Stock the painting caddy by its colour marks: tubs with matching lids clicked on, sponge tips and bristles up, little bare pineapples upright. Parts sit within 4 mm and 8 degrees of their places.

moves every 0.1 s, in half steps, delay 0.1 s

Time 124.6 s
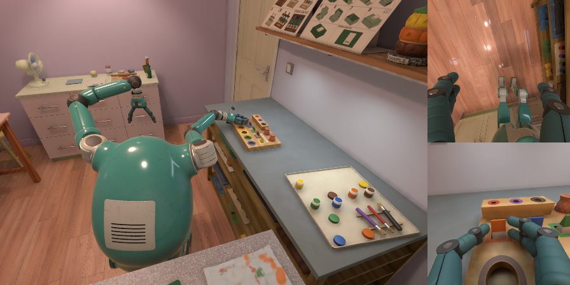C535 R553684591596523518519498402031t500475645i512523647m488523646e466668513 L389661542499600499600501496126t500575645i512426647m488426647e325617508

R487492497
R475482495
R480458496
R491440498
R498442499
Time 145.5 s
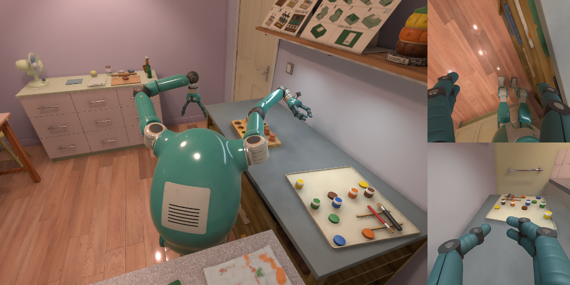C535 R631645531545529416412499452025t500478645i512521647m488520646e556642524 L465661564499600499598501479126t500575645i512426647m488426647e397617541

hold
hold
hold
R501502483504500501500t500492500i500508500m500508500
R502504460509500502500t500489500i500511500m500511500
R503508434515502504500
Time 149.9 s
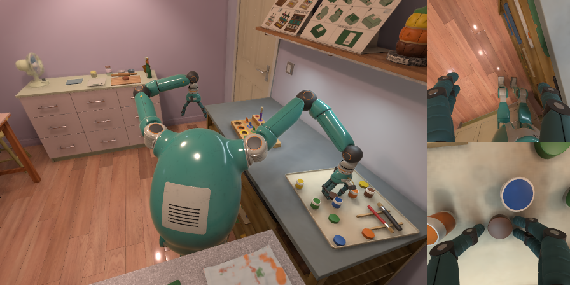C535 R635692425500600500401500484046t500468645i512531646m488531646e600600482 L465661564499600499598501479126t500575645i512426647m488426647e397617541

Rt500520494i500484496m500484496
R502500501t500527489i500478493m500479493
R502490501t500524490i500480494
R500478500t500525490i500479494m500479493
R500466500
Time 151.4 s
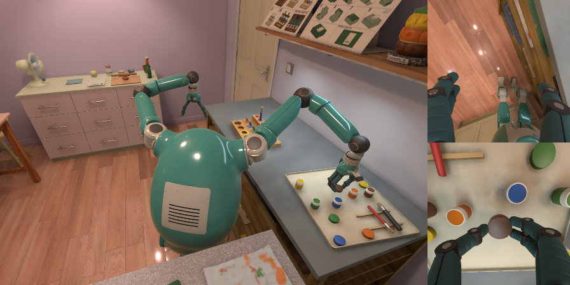C535 R639678425500600500402500480032t500476644i512525646m488525646e597598484 L465661564499600499598501479126t500575645i512426647m488426647e397617541

R590472502497478500500
R594484503498478499500
R594492503500478500500
R592504501500480500500
R584514502501482498500
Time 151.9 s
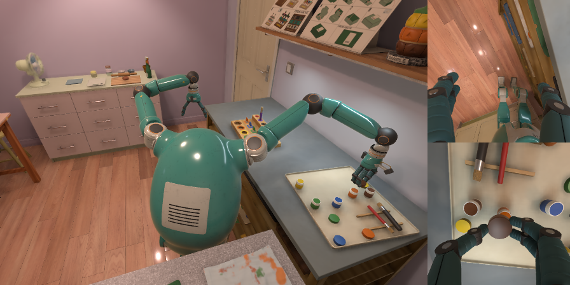C535 R663672426499600498408498461032t500476644i512525646m488525646e606602473 L465661564499600499598501479126t500575645i512426647m488426647e397617541

R560522503501488498500
R533524501500492497500
R514514502
R504504501
hold
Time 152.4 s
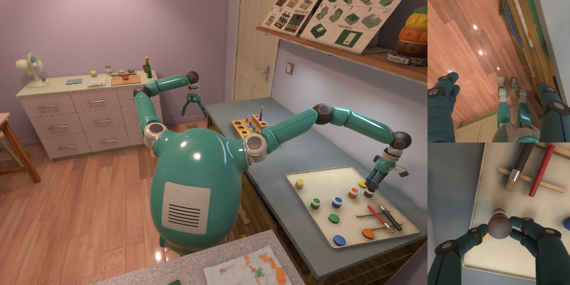C535 R677676426499600498412499452032t500476644i512525646m488525646e613608464 L465661564499600499598501479126t500575645i512426647m488426647e397617541

hold
R500512500
R500524500
R498526499
R500520500
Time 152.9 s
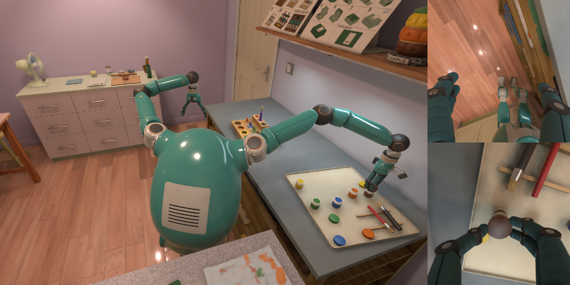C535 R677680426500600498412499452032t500476644i512525646m488525646e613609464 L465661564499600499598501479126t500575645i512426647m488426647e397617541

R500516500
R500516500
R500518500
R500520500
R500526500
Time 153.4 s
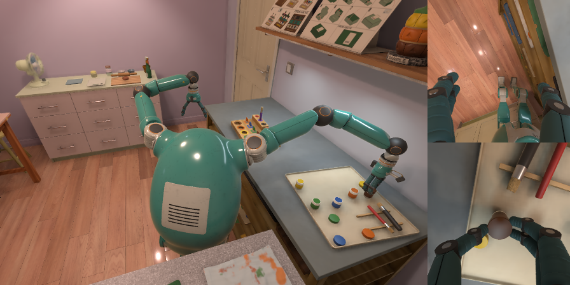C535 R677684426500600498412499452032t500476644i512525646m488524646e613610464 L465661564499600499598501479126t500575645i512426647m488426647e397617541

R501532498
hold
Rt500523491
R502516501t500524490i500482495m500482495
R502506501
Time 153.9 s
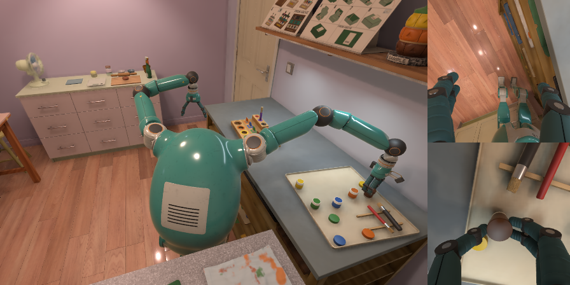C535 R677685426500600498412499452031t500475644i512524645m488524644e614610463 L465661564499600499598500479126t500575645i512426647m488426647e397617541

R500486500t500525490i500481495m500481495
R500464500502500501500
R500454500t500524490i500480494
R500462500i500481494
R502480501t500523491m500481494
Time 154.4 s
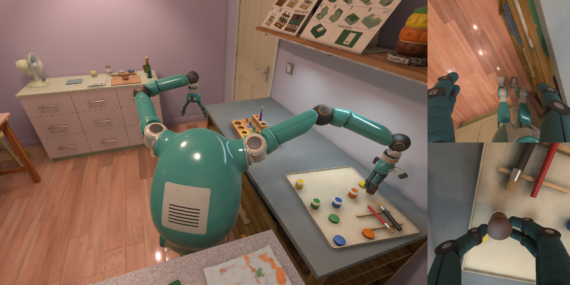C535 R677678426499600499412499452031t500476644i512524646m488524646e613609464 L465661564499600499598501479126t500575645i512426647m488426647e397617541

R502494501
hold
Rt500522491i500482494m500482494
R497498500t500522492m500482495
R491486508500496500500
R482474522500494500500
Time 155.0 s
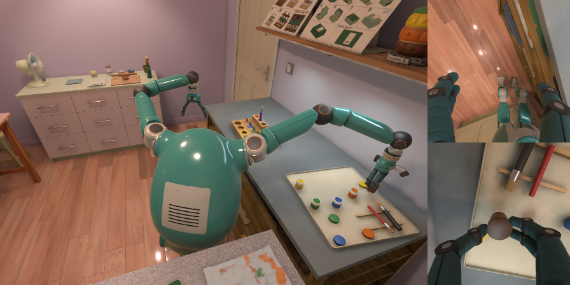C535 R677676426499600499412499452031t500476644i512524646m488524646e613608464 L465661564499600499598501479126t500575645i512426647m488426647e397617541

R463470545500490500500
R445470566500484500500
R435472576500482500500t500521492i500483494m500483494
R432478579499480502500
R432482579499480502500
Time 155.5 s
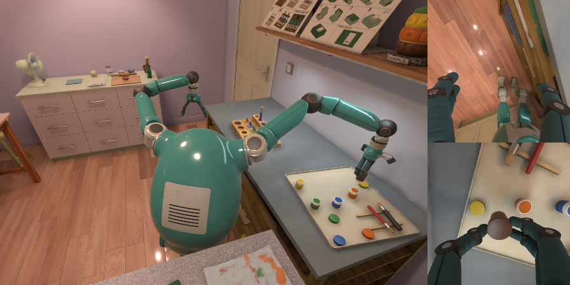C535 R666668439500600499418499442032t500475645i512524646m488524646e602600479 L465661564499600499598501479126t500575645i512426647m488426647e397617541

R432486579499478502500
R432488579500476500500
R432488581500476500500e422494563
R433488580499476502500e422502560
R432490579500476503500e419500550
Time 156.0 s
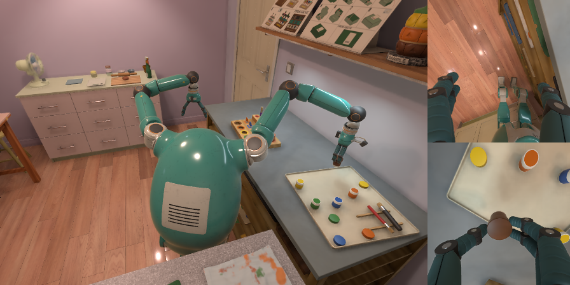C535 R647664461501600498433499426031t500475645i512524646m488524646e581594497 L465661564499600499598501479126t500575645i512426647m488426647e397617541

R431492580500474503500e416494539
R433494580499474502500
R433492580500474500500
R431494580502472501500
R431494580500472503500
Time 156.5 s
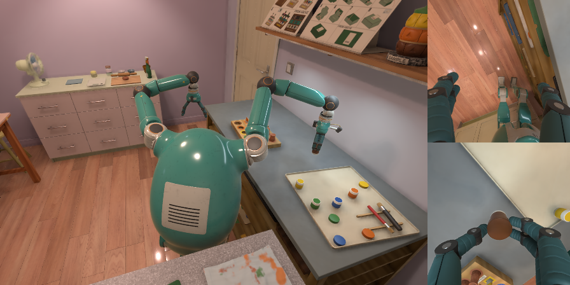C535 R628662484501600497453498412031t500475645i512524646m488524646e557593508 L465661564499600499598501479126t500575645i512426647m488426647e397617541

R431494580499472502500e417520522
R431496580500472500500e418534523
R432498581500470500500
R433498580499470502500
R432498579499472502500
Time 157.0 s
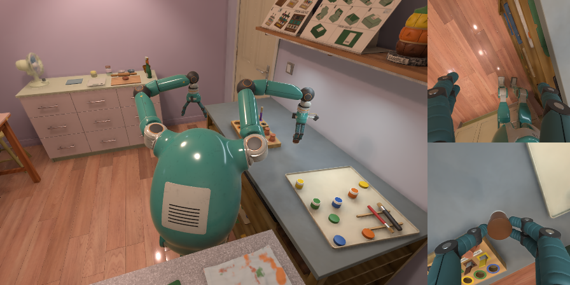C535 R609661506501600497479497402031t500475645i512524646m488524646e533599513 L465661564499600499598501479126t500575645i512426647m488426647e397618541

R432500579500472503500
R433500580502472501500
R432500579500472500500
R431500580499472502500
R432502581499472502500
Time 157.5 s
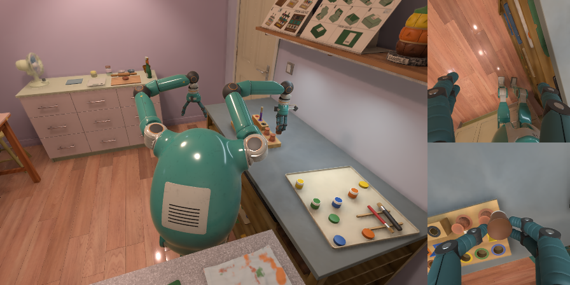C535 R592661526502600497503497400031t500475645i512524646m488524646e516604512 L465661564499600499598501479126t500575645i512426647m488426647e397617541

R432504581502474501500e470512493
R432504579502474501500e474510494
R432504579500474500500e480516499
R433508580499476502500e489516501
R432510581499476502500
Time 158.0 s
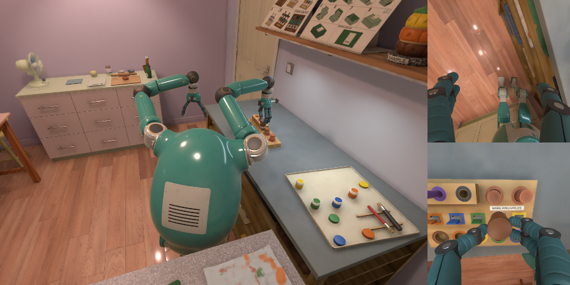C535 R572662551502600496531496405031t500475645i512524646m488524646e508608511 L465661564499600499598501479126t500575645i512426647m488426647e397617541

R433510580502478501500
R432512579502478501500
R432516579500478503500
R435520578499480502500
R439528574502482501500
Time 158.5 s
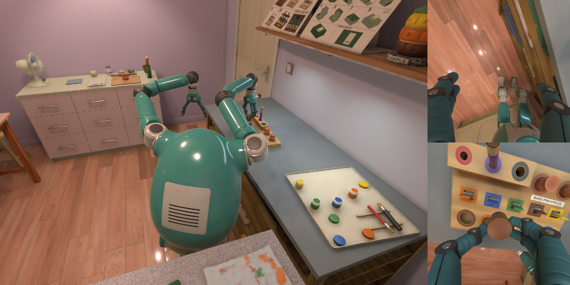C535 R553665573502600495551495414031t500475645i512524646m488524646e509614514 L465661564499600499598501479126t500575645i512426647m488426647e397618541

R444534568502484501500
R459536549502488501500
R477534528502492501500
R491520511
hold
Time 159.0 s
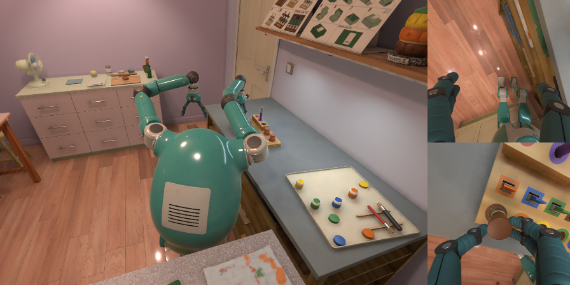C535 R540674588502600495562495422031t500475645i512524646m488524646e517622519 L465661564499600499598501479126t500575645i512426647m488426647e397618541

R500498500t500520493m500482494
hold
R502500501
R503506503499500502500
R505512504499500504500
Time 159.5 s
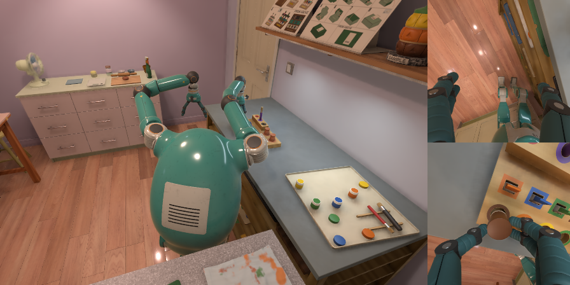C535 R540675588502600496562495422032t500475645i512524646m488524646e517622519 L465661564499600499598501479126t500575645i512426647m488426647e397618541

R503514503499500504500
R500514500
R500516500
R500516500
R500516500
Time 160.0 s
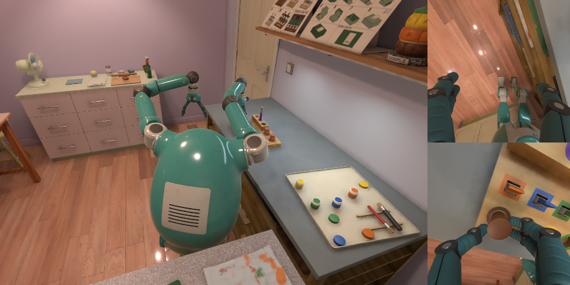C535 R540679589500600495563496422032t500475645i512524646m488524646e518624520 L465661564499600499598501479126t500575645i512426647m488426647e397618541

R500514500
R500510500
hold
R500500500
hold
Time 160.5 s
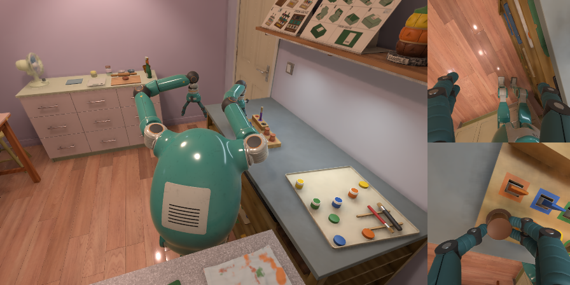C535 R540682589500600495563496422032t500475645i512524646m488524646e518626520 L465661564499600499598501479126t500575645i512426647m488426647e397618541

Rt500516495i500488497m500487496
Rt500505499i500496499m500495499
Rt500499500i500501500m500501500
Rt500498500i500502500m500502500
Rt500497500i500503500m500503500
Ri500503500m500503500
hold
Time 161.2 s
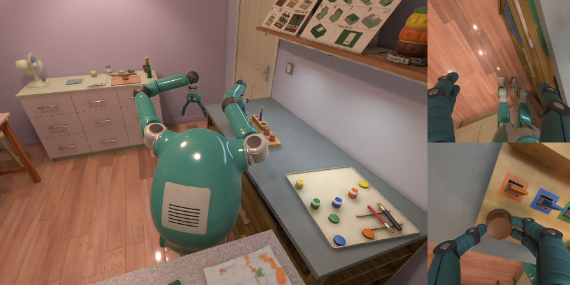C535 R540682589500600495563496422038t500471645i512527646m488527646e518625520 L465661564499600499598501479126t500575645i512426647m488426647e397618541

hold
R500498500t500499500i500501500m500501500
R503482497t500498500i500502500m500502500
R509466492t500497500i500503500m500503500
R531462469500504500500
R557466444500506500500e468462479
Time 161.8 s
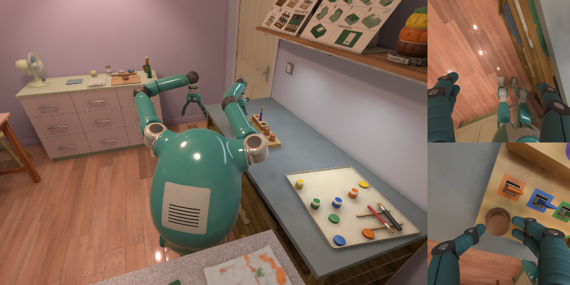C535 R541678588500600495563496422043t500469645i512530646m488530646e518623520 L465661564499600499598501479126t500575645i512426647m488426647e397618541

R570474428500508500500e470464480
R573482425498508499500e478470482
R574488424500508497500
R575490422501510498500
R574492424500510500500
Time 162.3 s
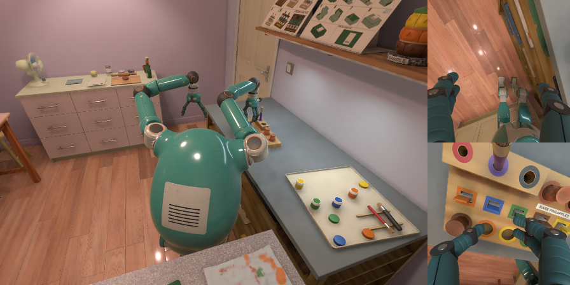C535 R559671570500600496557497418046t500468645i512531646m488531646e511615515 L465661564499600499598501479126t500575645i512426647m488426647e397617541

R575494425498510499500
R575496425498510499500
R574496424498510499500
R575496422501512498500
R577498423501512498500e537476502
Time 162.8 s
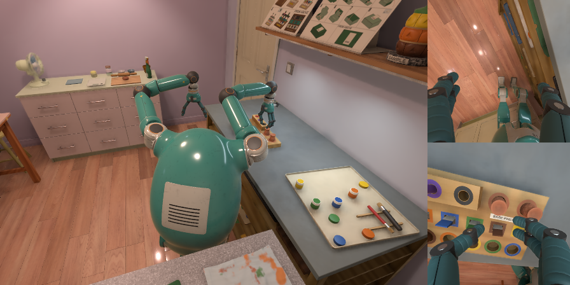C535 R580670548500600496549497413046t500468645i512531646m488531646e514610514 L465661564499600499598501479126t500575645i512426647m488426647e397617541

R575500425500512500500
R574500424498512499500
R574502424500512497500
R574502424501512498500
R577502423500512500500
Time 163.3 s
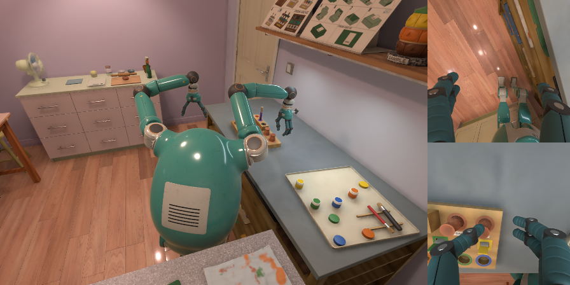C535 R600670527500600497538497408046t500468645i512531646m488531646e527604515 L465661564499600499598501479126t500575645i512426647m488426647e397617541

R577502423500512500500
R575504425501512498500
R574504424501512498500
R574504424500512500500
R575504425498512499500e585490479
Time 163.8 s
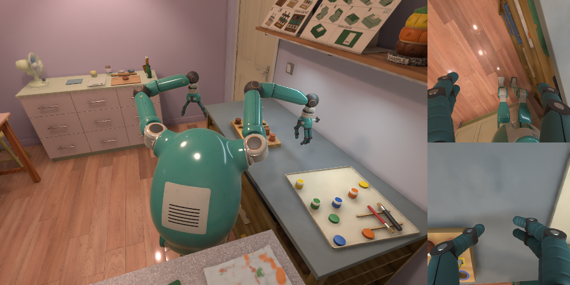C535 R621670505500600498527499404046t500468645i512531646m488531646e548601515 L465661564499600499598501479126t500575645i512426647m488426647e397617541

R574506424500512497500e582494477
R575506422501512498500e586500472
R575508422501512498500
R575510425501512498500
R575510425500510500500
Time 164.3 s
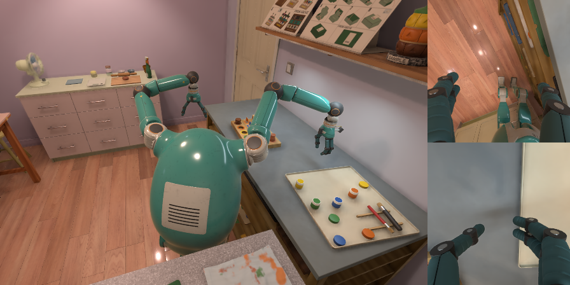C535 R642672484500600499516499401046t500468645i512531646m488531646e572600508 L465661564499600499598501479126t500575645i512426647m488426647e397618541

R574512424500510500500
R574512424501510498500
R574514424501510498500
R574516424501510498500
R571520427501508498500
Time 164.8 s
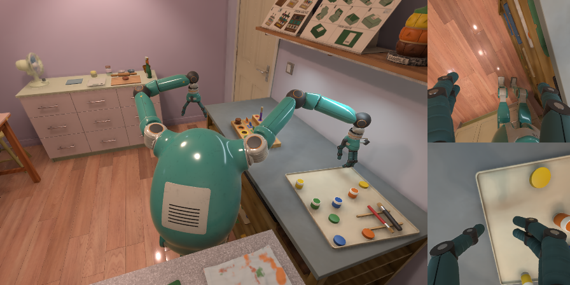C535 R662675463499600499506500400046t500468645i512531646m488531646e595605493 L465661564499600499598501479126t500575645i512426647m488426647e397617541

R570526428501508498500
R566530433500508497500
R548532452498506499500
R529530472
R512518489501502498500
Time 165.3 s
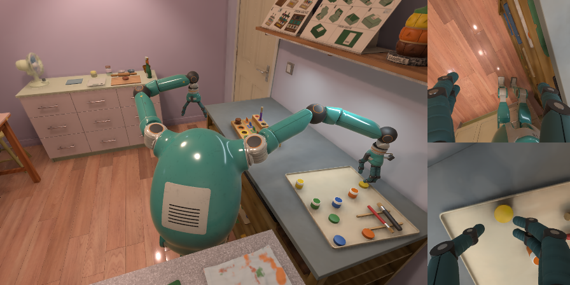C535 R680683444499600500499500400046t500468645i512531646m488531646e612614474 L465661564499600499598501479126t500575645i512426647m488426647e397617541

hold
hold
hold
hold
hold
R502512501
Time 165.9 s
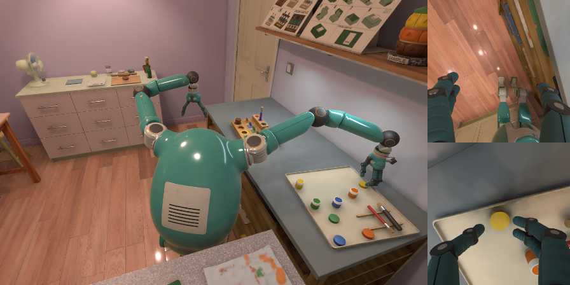C535 R681685443500600500498500400046t500468645i512531646m488531646e613615472 L465661564499600499598501479126t500575645i512426647m488426647e397617541

R503522503
R503524500
R501522498
R500522500
R499518502
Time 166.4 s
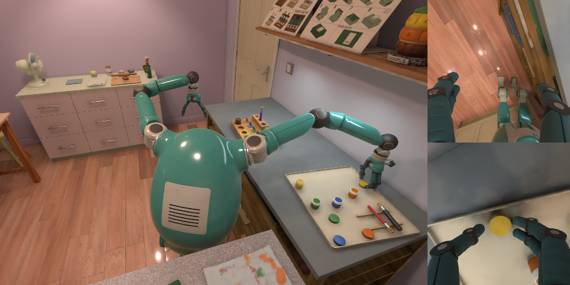C535 R682690443500600500498500400046t500468645i512531646m488531646e614617471 L465661564499600499598501479126t500575645i512426647m488426647e397617541

R500510500
hold
Ri500501501m500501501
Rt500504500i500497501m500497501
Rt500507500i500494501m500494501
Rt500507499i500495500m500495500
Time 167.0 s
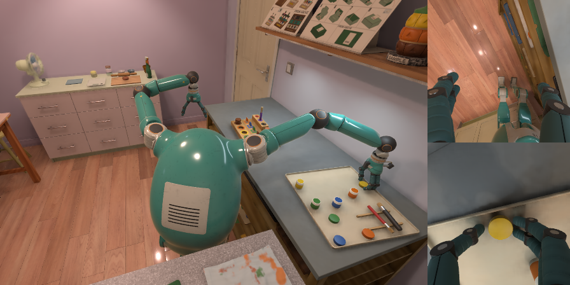C535 R682692443500600500498500400045t500468645i512531646m488531646e614618471 L465661564499600499598501479126t500575645i512426647m488426647e397617541

Rt500516495i500487497m500487497
Rt500525490i500479493m500479493
Rt500525490i500479493m500478493
Rt500525490m500478493
R500492500i500481494
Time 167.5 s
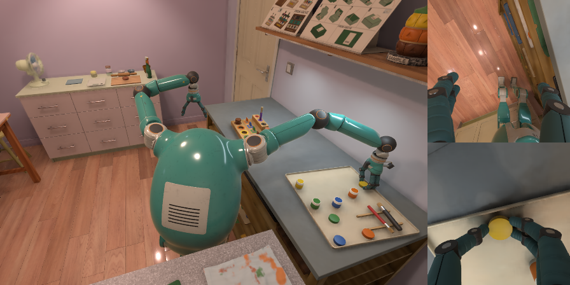C535 R682692443500600500498500400032t500476644i512524646m488526646e614618471 L465661564499600499598501479126t500575645i512426647m488426647e397617541

R500480500t500524490
R500462500
R500444500
R500428500
R500420500
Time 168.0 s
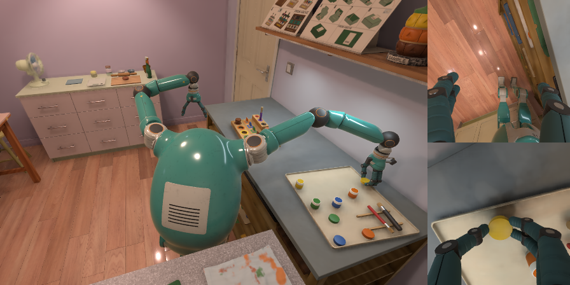C535 R682684443500600500498500400031t500476644i512524646m488526646e613615471 L465661564499600499598501479126t500575645i512426647m488426647e397617541

R500432500
R500450500
R500474500
hold
hold
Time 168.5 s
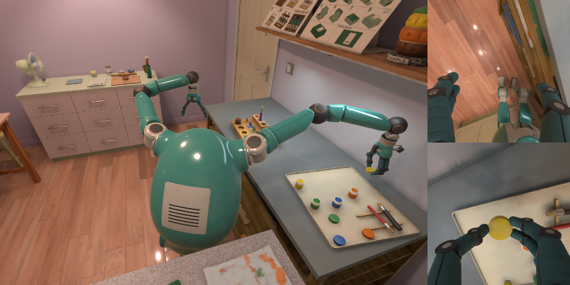C535 R682668443500600500498500400031t500476644i512524646m488526646e612610470 L465661564499600499598501479126t500575645i512426647m488426647e397617541

Rt500523491i500482495m500479494
hold
B498503500
B495509500
B492516500
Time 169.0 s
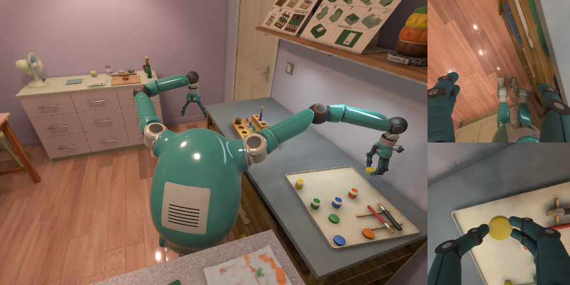C535 R681669443500600500498500400031t500476644i512524646m488526646e611610470 L465661563499600499598501479126t500575645i512426647m488426647e396617540

Rt500522492i500483495m500480494 B488521500
Rt500521492 B485526499
Rm500481494 B483530499
Ri500484495 B482532499
B481534500
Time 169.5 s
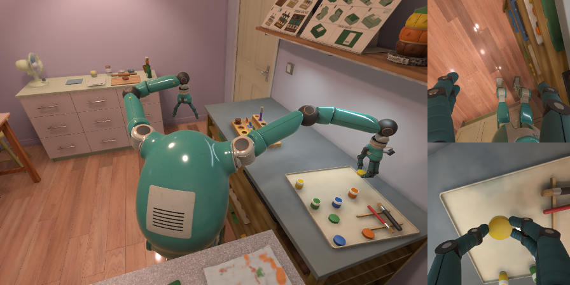C535 R666669438500600500497500400032t500476644i512524646m488526646e598611465 L450661559499600499598501478126t500575645i512426647m488426647e383617537

B481534500
B481533499
B482531499
B484528499
B487524500
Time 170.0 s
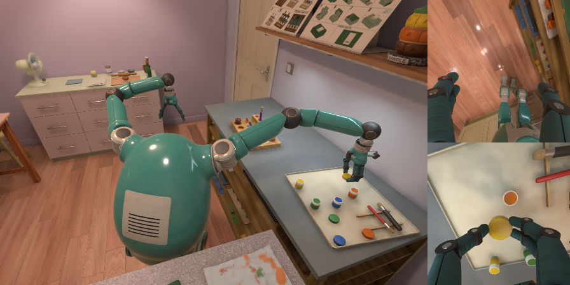C535 R646668431500600500497500400032t500476644i512524646m488526646e578611459 L430661553499600499598501478126t500575645i512426647m488426647e363617531

B490519500
B493513500
B496507500
hold
Rt500520493
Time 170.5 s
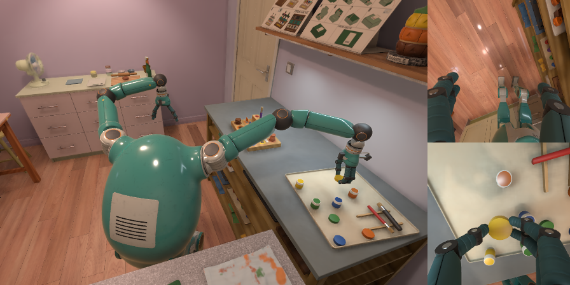C535 R637668429500600500497500400032t500476644i512524646m488526646e568610456 L421661550499600499598500478126t500575645i512426647m488426647e353617528

hold
hold
hold
hold
hold
R486492504500504500500
